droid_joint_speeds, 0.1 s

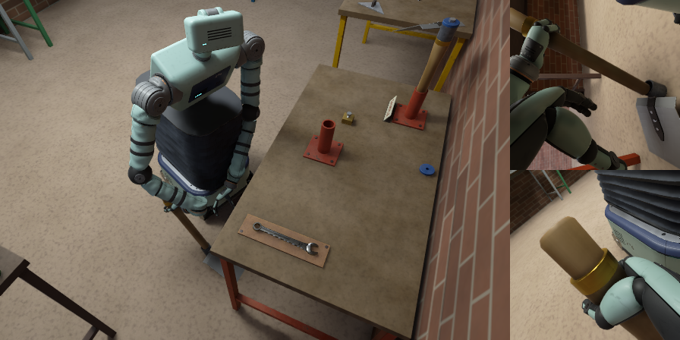R joints 29 37 -49 74 94 -132 -22, 203 -357 323, -40 -83 -39, -75 54 -38, 0, tips 13 32 100, 17 50 102, 2 40 101. L joints 38 -2 -56 45 121 -8 -166, 366 -140 258, 57 -26 -78, 32 94 -9, 75, tips 13 5 105, 18 -83 105, 3 -83 106. Torso joints 22. Base. Camera 1125 -601 1657, -47 41 -78, 68 73 -3

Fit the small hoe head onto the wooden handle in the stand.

[0.00, 0.00, 0.00, 0.00, 0.00, 0.00, 0.00, 1.00, 0.000, 0.000, 0.000, 0.000, 0.000, 0.000, -0.004, 0.013, 0.003, 0.00, 0.00, 0.00, 0.00, 0.00, 0.00, 0.00, 0.07, 0.000, 0.000, 0.000, 0.000, 0.000, 0.000, 0.000, 0.000, 0.000, 0.000, 0.000, 0.000, 0.00]
